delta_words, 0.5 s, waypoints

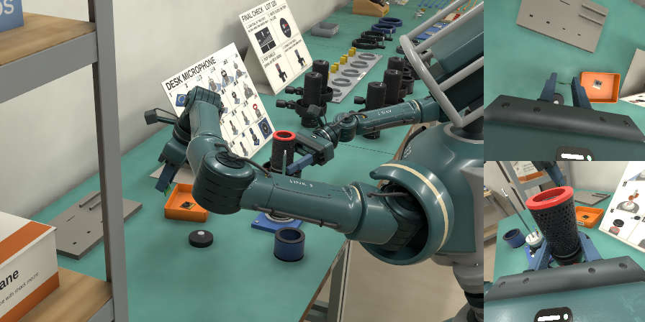R 122 703 1464, -78 25 -58, -60 0 80, 53. L -143 662 1275, -39 91 13, 31 0 95, 29. Base. Camera 795, 1 43 90, 100 -3 0

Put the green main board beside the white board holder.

R up 1 tipaway 0 close 10 L right 199 down 5 near 3 cw 12 tipright 1 close 29 B500500500
